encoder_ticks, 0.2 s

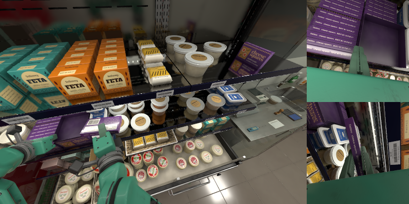R joints -45 -5 33 103 128 68 99, 513 121 783, 94 29 -19, 19 0 98, 18. L joints 18 4 29 99 159 106 -47, 587 370 677, 72 0 -69, 0 -100 0, 0. Torso joints 636. Base. Camera 277 -20 1136, 65 -17 -74, -25 -97 0
1534,1994,2423,3216,3506,2819,3180,18,2254,2091,2381,3176,3861,3257,1514,0,636,0,0,2048

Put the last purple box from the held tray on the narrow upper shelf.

1535,1916,2443,3303,3421,2899,3189,15,2254,2091,2381,3176,3860,3257,1515,0,636,0,0,2048
